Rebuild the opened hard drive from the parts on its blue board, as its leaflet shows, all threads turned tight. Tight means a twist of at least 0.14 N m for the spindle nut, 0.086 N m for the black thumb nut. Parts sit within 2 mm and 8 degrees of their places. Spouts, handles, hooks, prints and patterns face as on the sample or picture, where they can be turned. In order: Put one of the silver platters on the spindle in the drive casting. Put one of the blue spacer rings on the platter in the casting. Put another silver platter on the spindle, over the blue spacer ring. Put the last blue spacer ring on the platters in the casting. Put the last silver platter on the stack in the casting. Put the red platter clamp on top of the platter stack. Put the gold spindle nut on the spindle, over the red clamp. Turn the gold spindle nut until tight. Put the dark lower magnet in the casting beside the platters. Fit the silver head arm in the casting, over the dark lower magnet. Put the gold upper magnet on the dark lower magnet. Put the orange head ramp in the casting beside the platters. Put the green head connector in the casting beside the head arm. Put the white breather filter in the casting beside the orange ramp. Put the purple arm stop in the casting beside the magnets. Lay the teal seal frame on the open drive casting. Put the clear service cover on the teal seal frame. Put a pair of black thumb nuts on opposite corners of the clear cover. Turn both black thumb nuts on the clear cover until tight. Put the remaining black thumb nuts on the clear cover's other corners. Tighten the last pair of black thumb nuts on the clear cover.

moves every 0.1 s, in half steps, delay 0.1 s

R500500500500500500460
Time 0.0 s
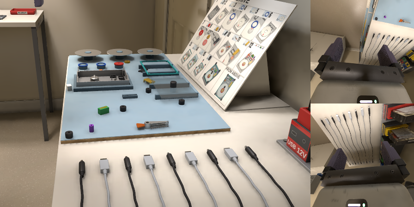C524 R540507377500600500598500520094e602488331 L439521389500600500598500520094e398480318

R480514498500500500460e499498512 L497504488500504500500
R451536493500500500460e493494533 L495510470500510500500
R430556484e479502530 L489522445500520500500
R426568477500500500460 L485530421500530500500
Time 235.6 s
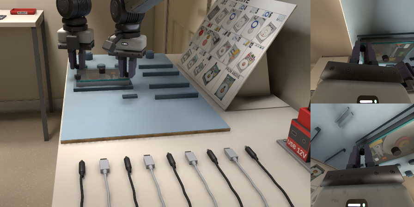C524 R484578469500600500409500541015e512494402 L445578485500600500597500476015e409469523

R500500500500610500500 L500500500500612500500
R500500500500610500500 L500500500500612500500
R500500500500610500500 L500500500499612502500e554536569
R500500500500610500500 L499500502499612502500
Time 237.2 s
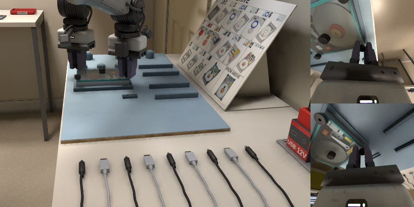C524 R483578469500600500585500447015e451496403 L445578485500600500410500544015e461493555

R500500500500604500500 L499500502500604500500
R500500500500564500500 L499500502500566500500e547510491
R500500500500522500500 L499500502500524500500
L499500502500504500500
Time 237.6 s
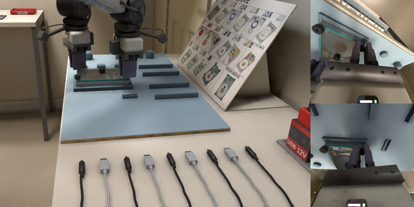C524 R483578469500600500541500409015e443494409 L445578485500600500451500587015e471495553

hold
R500500500500500500510 L499500502500498500510
R500500500500498500507 L499500502500498500507
hold
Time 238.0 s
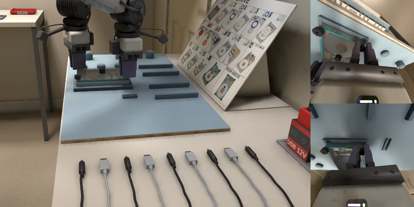C524 R483578469500600500539500408015e442494409 L445578485500600500452500588015e471495553

hold
hold
hold
R499498502500492500500 L501500498500492500500
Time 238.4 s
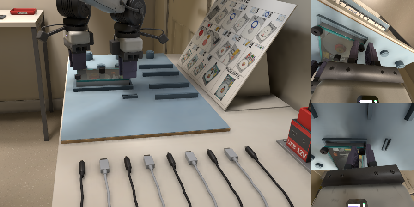C524 R484578469500600500541500409022e443494409 L445578485500600500452500588022e471495554

R499498502500454500500 L501500498500452500500
R500500500500414500500 L501500498500410500500
R501500498500394500500 L498498499500390500500
R500500500500390500500e572518457 L500500500500388500500
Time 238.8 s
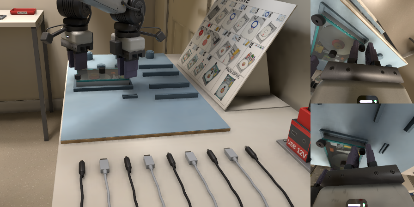C524 R483578469501600500575500433022e451497403 L445578485500600500419500559022e461493555

R500500500500390500500 L500500500500388500500
R500502500500390500500 L502500501500388500500
R498500499499390502500 L500500500500388500500e435480493
R500500500499390502500 L500500500501388498500
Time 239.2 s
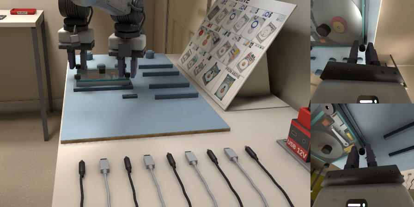C524 R483578469501600500600499509022e466499396 L445578485499600500402499479022e446488555

R502500501500390500500 L501500498501386498500
R500500500500390500500 L499498498500386500500e436474476
R498500499500390500500 L498498499500388500500
R502500501500390500500 L502500501500388500500
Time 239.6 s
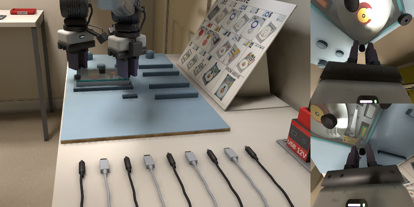C524 R483578469501600500561500579022e482499394 L445578485499600500450500413022e432483550

R500500500499390502500 L500500500500388500500
R500500500499390502500 L500500500501388498500e441470453
R502500501500390500500 L500500500501388498500
R502500501502390501500 L500500500500388500500
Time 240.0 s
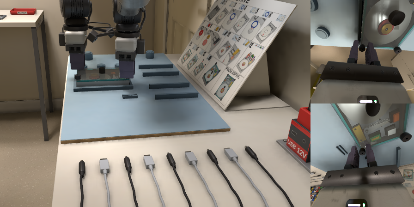C524 R483578469500600500484500599022e498498396 L445578485500600500531500405022e419476539

R500500500499390502500 L498500499500388500500e450466432
R500498500500390500500 L501500498500388500500
R499498502500390500500 L502498499500388500500
R500500500500390500500 L501498498500388500500e469464411
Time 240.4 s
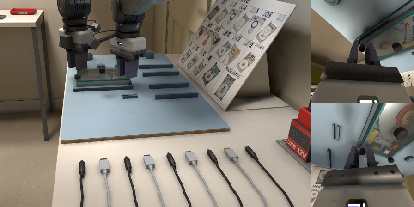C524 R484578469501600500417500555022e512494403 L445578485500600500591500460022e409468523

R500500500500392500500 L500500500502388501500
R500500500499398502500 L499500502502396501500e489470413
R500500500499436502500 L498500499500436500500
R500500500500478500500 L500500500501478498500
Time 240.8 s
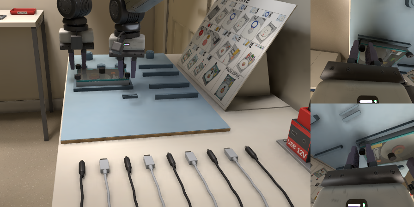C524 R483578469500600500401500483022e523488412 L445578485499600500594501535022e406463507

hold
hold
R502500501500500500479 L500500500500500500478
hold
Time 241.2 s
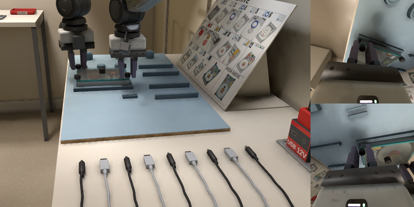C524 R483578469500600500402500479022e523488412 L445578485500600500592500539022e406462506

R500500500
hold
hold
hold
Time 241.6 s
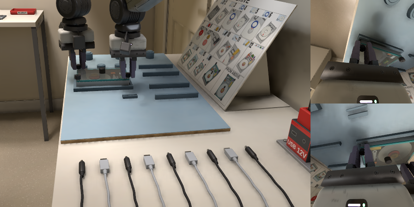C524 R484578469500600500402500479015e523488412 L445578485500600500592500539015e406462506

R499500502500508500500 L500500500500508500500
R499500502500546500500 L500500500500546500500
R499500502500586500500 L500500500500588500500e509528580
R498500501500606500500 L500500500500610500500
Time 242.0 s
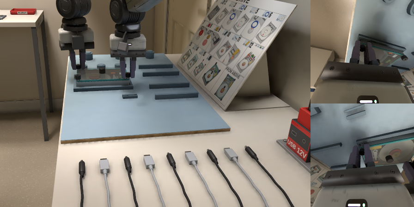C524 R484578469500600500400500502015e518491407 L445578485500600500599500517015e407465514

R500500500500610500500 L500500500500614500500
R500500500500612500500 L500500500500612500500e538538589
R500500500500612500500 L500500500500612500500
R500500500500610500500 L501500502500612500500
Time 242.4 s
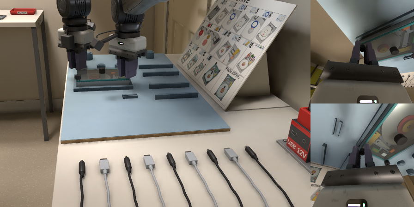C524 R483578469500600500433500574015e505496399 L445578485500600500579500438015e414473533

R500500500500610500500 L500500500500612500500
R500500500500610500500 L500500500500612500500e561536560
R500500500500610500500 L500500500500612500500
R500500500500610500500 L499500502500612500500
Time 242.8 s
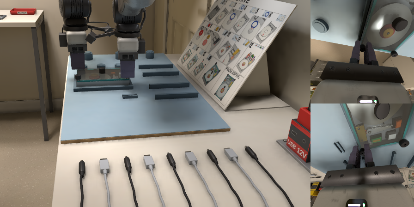C524 R483578469500600500508500600015e489499395 L445578485500600500507500400015e426480546

R500500500500610500500 L500500500500612500500
R500500500502610501500 L500500500500612500500e567530533
R501500498502610501500 L500500500500612500500
R501500498500610500500 L500500500500612500500
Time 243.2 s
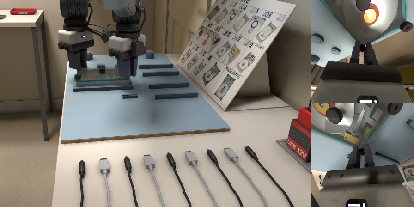C524 R483578469500600500578500562015e473500394 L445578485500600500431500428015e440486553

R500500500500610500500 L498500499500614500500
R500500500500610500500 L498500499500612500500e572522511
R501500498500610500500 L498500499500612500500
R501500498500610500500 L498500499500614500500
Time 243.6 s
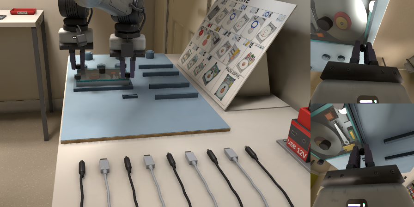C524 R484578469500600500599500485015e457498399 L445578485500600500400500503015e455491555

R498500499499610502500e439486534 L498500499500614500500
R498500499499610502500 L498500501500612500500
R498500499500602500500 L498500501500604500500
R498500499500564500500 L498500501500566500500
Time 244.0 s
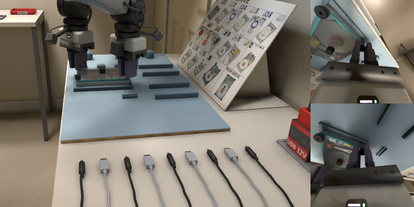C524 R484578469500600500557500418015e444494407 L445578485500600500436500576015e469494554

R498500499500524500500
hold
hold
R498500499499498502510 L498500501500498500510
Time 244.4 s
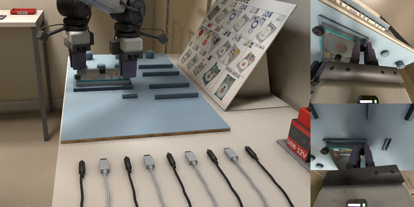C524 R484578469501600500540500408015e443494409 L445578485500600500452500588015e470495553

R498500499499498502507 L498500501500498500507
hold
hold
hold
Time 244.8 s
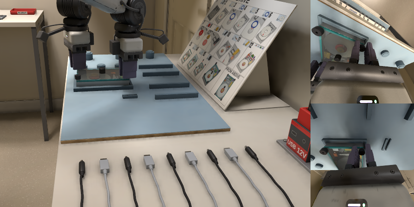C524 R483578469500600499540500408022e443494409 L444578486500600500452500588022e470495554

L503500497
R501498502502492499500 L503500497500492500500
R501498502502454499500 L501500498500454500500
R500500500500412500500 L499500498500412500500e451488510
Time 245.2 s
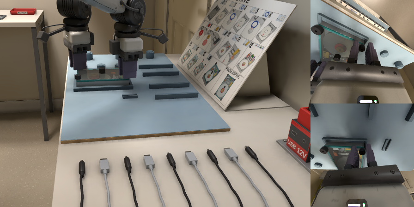C524 R483578469500600501552500415022e445495407 L445578485500600500440500580022e468494554

R501500498500392500500 L500500500500390500500
R500500500500390500500 L502500501500386500500
R500500500500390500500 L499500502500388500500
R499500502500390500500 L500500500500388500500e436482497
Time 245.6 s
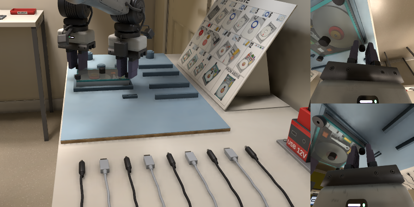C524 R483578469500600500598500479022e458498399 L445578485499600500401499510022e453490555

R501500498500390500500 L501500498501388498500
R500500500500390500500 L501498498501388498500
R500500500500390500500 L498498499500388500500
R499500502500390500500 L500500500500386500500e438476477
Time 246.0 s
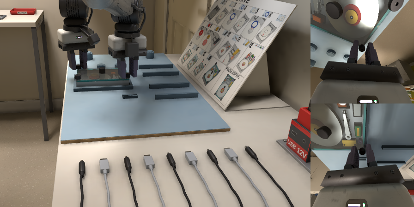C524 R483578469501600500582499557022e474500394 L445578485500600500426500433022e439486553

R502500501500390500500 L500500500500388500500
R500500500499390502500e581496502 L500500500500388500500
R500500500499392502500 L500500500500388500500
R500500500500392500500 L501500498501388498500
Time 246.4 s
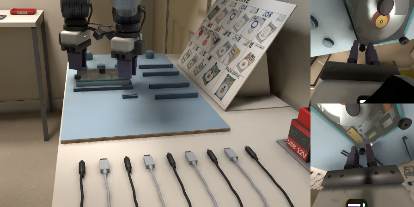C524 R483578469500600500515500599022e490499395 L445578485499600500500500400022e426480546

R500500500500390500500 L501498498501388498500e442468445
R500500500500390500500 L498500499500388500500
R502500501500390500500 L502500501500388500500
R500500500499390502500 L501500498500388500500e456466426
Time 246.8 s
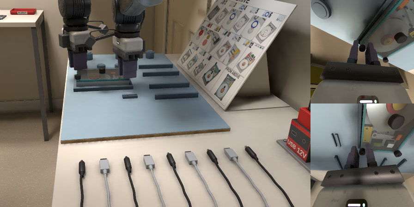C524 R484578469501600500438500578022e505496399 L445578485500600500574500433022e413473532

R498500499499390502500 L499498498500388500500
R501500502500390500500 L502500501502388501500
R500498500500390500500 L500500500502388501500e478466408
R500498500500398500500 L500500500500396500500
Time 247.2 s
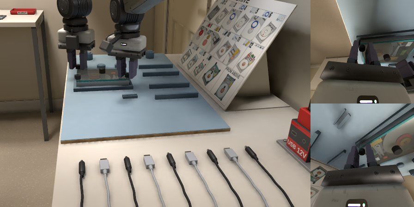C524 R483578469501600500400501507022e519491408 L445578485499600500599501511022e407465514

R502500501500436500500 L499500502501434498500
hold
R498500499499498502500
hold
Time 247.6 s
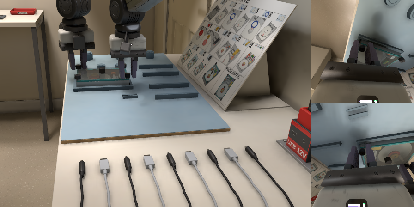C524 R483578469500600500402500479022e523488412 L445578485500600500592500539022e406463506

hold
R500500500500500500478 L501500498500500500478
hold
L500500500
hold
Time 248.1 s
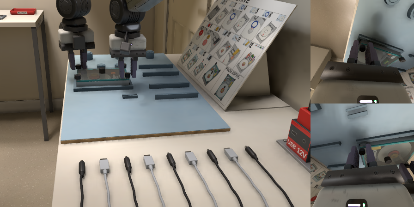C524 R483578469500600500402500479022e523488412 L445578485500600500592500539022e406463506

hold
hold
hold
hold
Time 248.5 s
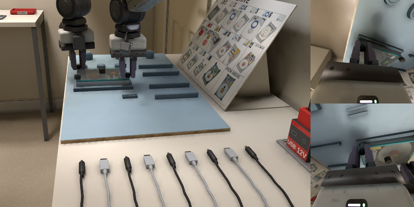C524 R483578469500600500402500479015e523488412 L445578485500600500592500539015e406463506

R500500500500508500500 L500500500499508502500
R500500500500546500500 L500500500499546502500e502516547
R500500500500586500500 L500500500500588500500
R500500500500606500500 L500500500500610500500e519534596
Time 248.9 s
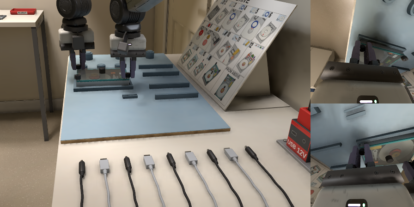C524 R484578469500600500400500502015e519491408 L445578485500600500598500517015e407465515

R500500500500610500500 L500500500500614500500
R500500500500612500500 L500500500500612500500e538536589
R500500500500612500500 L500500500500612500500
R500500500500610500500 L500500500500612500500
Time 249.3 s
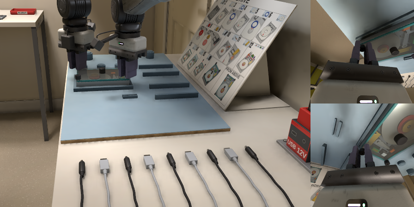C524 R483578469500600500433500574015e505496399 L445578485500600501579500438015e414473533

R500500500500610500500 L500500500500612500500e555534567
R500500500500610500500 L499500502499612502500
R500500500500608500500 L499500502499612502500
R500500500500610500500 L500500500500612500500
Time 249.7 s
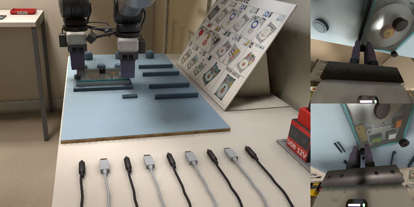C524 R483578469500600500508500600015e489499395 L445578485500600500507500400015e426480546

R500500500500610500500 L500500500500612500500e567530539
R500500500500610500500 L500500500500612500500
R500500500500610500500 L500500500500612500500
R500500500500610500500 L500500500500614500500
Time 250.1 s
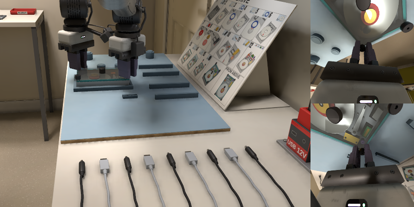C524 R483578469500600500578500562015e473500395 L445578485500600500431500428015e440486553

R500500500500610500500 L500500500500614500500e570524517
R500500500500610500500 L498500499499612502500
R500500500500610500500 L498500499499612502500
R500500500500610500500 L498500499500612500500
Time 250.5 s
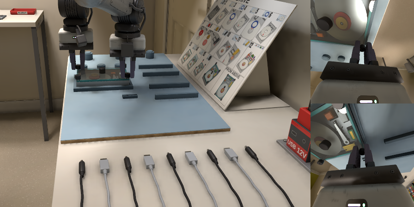C524 R483578469500600500599500485015e458498399 L445578485500600500400500504015e455491555

R500500500500610500500 L498500499500612500500e572518497
R500500500500610500500 L498500499500612500500
R500500500500602500500 L498500499500606500500
R498500499500564500500 L498500501500566500500
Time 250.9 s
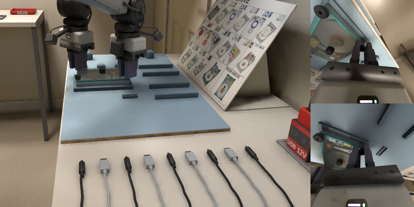C524 R484578469500600500557500418015e444494408 L445578485500600500435500576015e469495554

L498500501500524500500
hold
R500500500500500500500
hold
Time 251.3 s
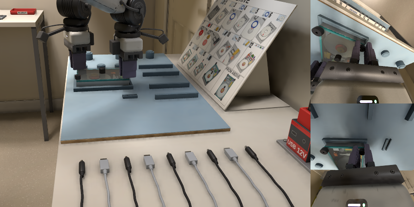C524 R483578469500600500540500408015e442494410 L445578485500600500452500588015e471495553

R500500500500498500510 L498500501500498500510
R500500500500498500507 L498500501500498500507
hold
L501500498
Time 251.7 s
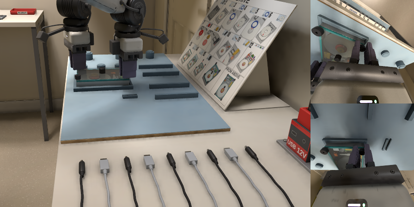C524 R483578469500600500540500408016e442494410 L444578486500600500452500588022e471495553

hold
hold
R498500501500492500500 L501500498500492500500
R500500500500454500500e529510473 L501500498500454500500
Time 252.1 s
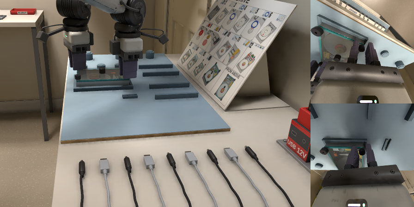C524 R483578469500600500541500409022e443494409 L445578485500600500451500587022e471495553

R500500500500414500500 L501498498500412500500
R501500498500396500500 L500500500500392500500
R498500499502392501500 L499500502500390500500e437484508
R500500500502390501500 L499500502500390500500
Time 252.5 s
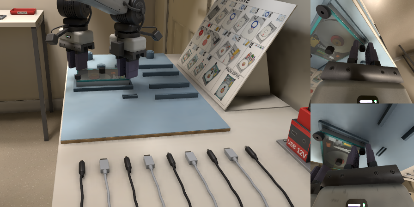C524 R483578469500600500586500449022e455497401 L445578485500600500409500541022e458492555

R502500501500390500500 L502500501500388500500
R500500500500392500500 L500500500500388500500
R500500500500392500500 L498500499500390500500e436480489
R501500498500392500500 L501500498501390498500
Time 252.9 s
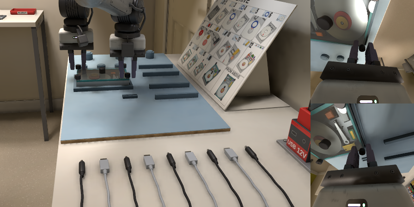C524 R483578469500600500596500527022e469499395 L445578485499600500408499461022e444487554

R502500501500392500500 L502498499501390498500
R500500500500392500500 L498498499500388500500
R500500500500392500500 L498500499500388500500e438474469
R500500500499392502500 L500500500500390500500
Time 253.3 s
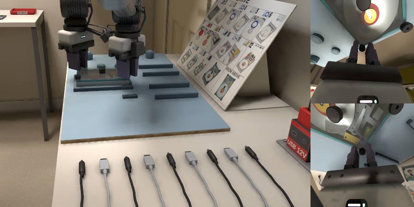C524 R483578469501600500547499588022e485499394 L445578485500600500466500406022e430482548

R499500502499392502500e579490514 L502500501500390500500
R499500502500392500500 L500500500500390500500
R500500500500392500500 L501500498501390498500e445468441
R500500500500392500500 L499500498502390499500
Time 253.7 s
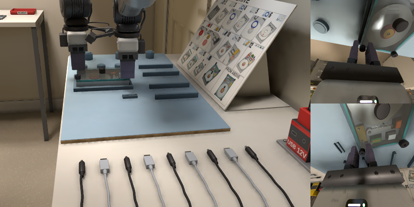C524 R483578469501600500468500595022e501497397 L445578485500600500546500411022e417475538

R502498501500392500500 L500500500500388500500
R500498500500392500500 L500498500500390500500e460464425
R500500500499392502500 L500498500500398500500
R500500500499392502500 L500500500500436500500
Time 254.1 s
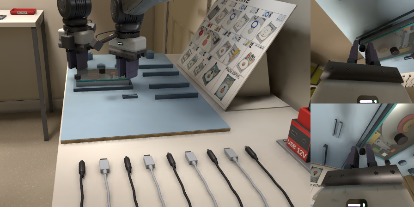C524 R483578469501600500410500543022e515492405 L445578485500600500596500473022e409468522

R500500500500400500500 L500500500500478500500
R501500502500436500500
hold
hold
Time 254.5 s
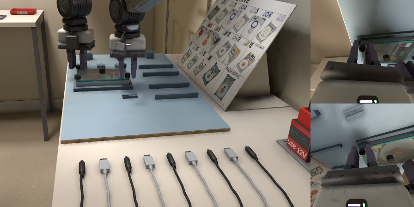C524 R484578469500600500401500485022e522489412 L445578485500600500600500492022e408467519

hold
R500500500500500500478 L502500501502500501478
hold
hold
